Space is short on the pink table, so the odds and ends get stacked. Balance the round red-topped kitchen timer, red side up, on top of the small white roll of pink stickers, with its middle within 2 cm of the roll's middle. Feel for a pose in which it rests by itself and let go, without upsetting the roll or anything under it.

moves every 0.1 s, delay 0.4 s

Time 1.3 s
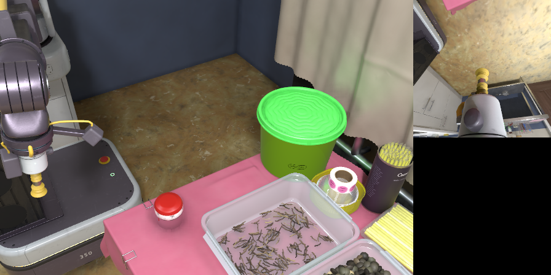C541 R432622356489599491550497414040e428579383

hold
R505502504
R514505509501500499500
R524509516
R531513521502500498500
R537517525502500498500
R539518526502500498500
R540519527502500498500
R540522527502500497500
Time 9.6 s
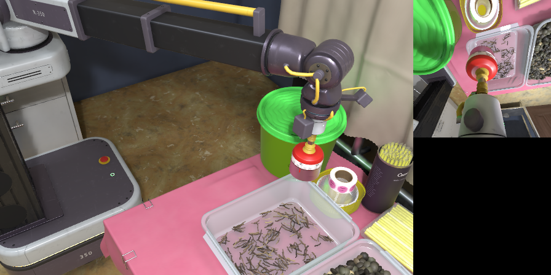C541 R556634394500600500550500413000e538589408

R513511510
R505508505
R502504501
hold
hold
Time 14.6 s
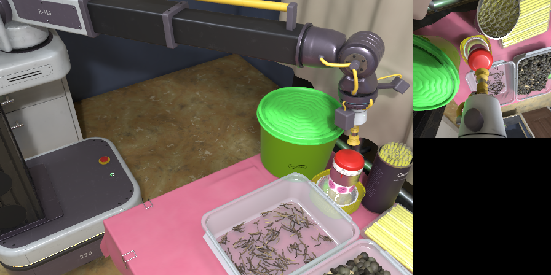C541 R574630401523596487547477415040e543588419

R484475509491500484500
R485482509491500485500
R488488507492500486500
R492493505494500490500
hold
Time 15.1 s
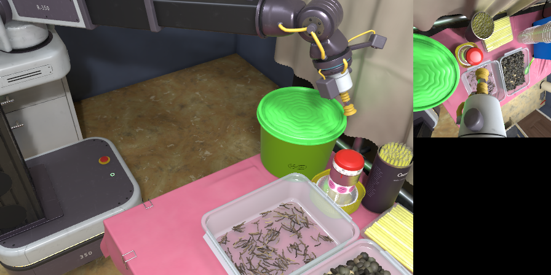C541 R568616404546584473538453420040e525580430

hold
hold
hold
hold
hold
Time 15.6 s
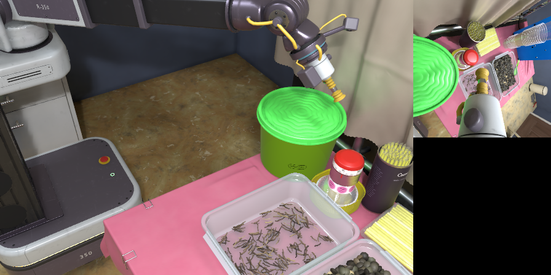C541 R565613407558574466531442425040e516581436

hold
hold
hold
hold
hold
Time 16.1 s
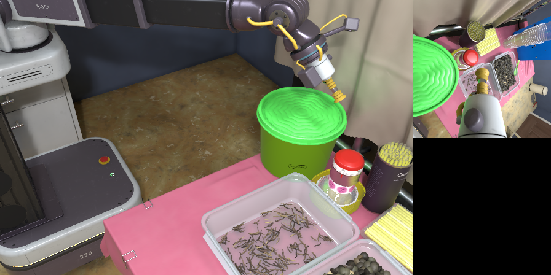C541 R565613407557574466531442425040e516581435

hold
hold
hold
hold
hold
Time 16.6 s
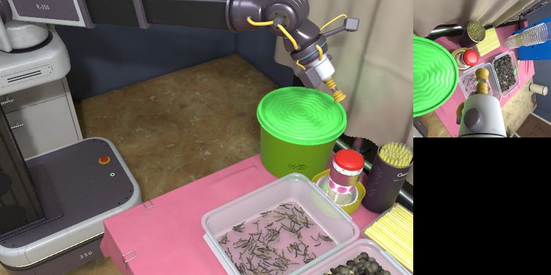C541 R565613407557575466531442425040e516581435

done
